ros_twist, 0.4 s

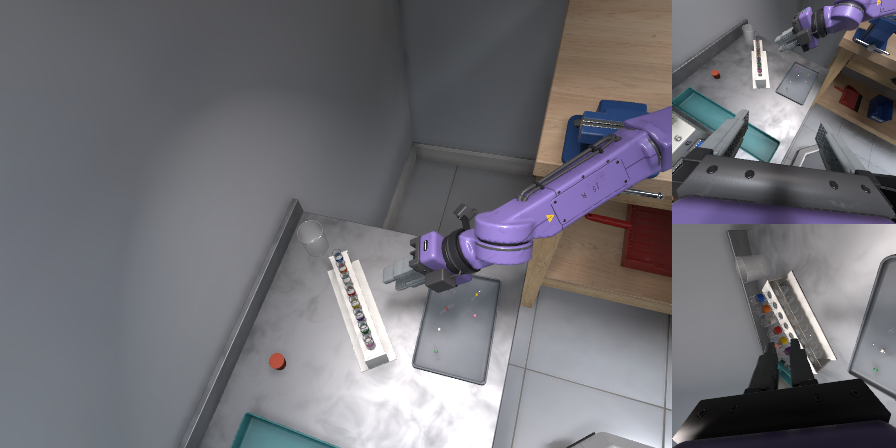R 603 -232 132, 75 23 -62, -62 -9 -78, 20. L 435 71 261, 30 -68 -67, -92 -38 -2, 94. Camera 440 69 884, 34 -42 -84, -92 -34 -20

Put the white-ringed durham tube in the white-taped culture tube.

right_twist: {linear: {x: -0.121, y: 0.034, z: -0.046}, angular: {x: -1.42, y: -0.16, z: 0.61}}
right_gripper: {position: 0.020}
left_twist: {linear: {x: 0.000, y: 0.000, z: 0.000}, angular: {x: 0.00, y: 0.00, z: 0.00}}
left_gripper: {position: 0.094}
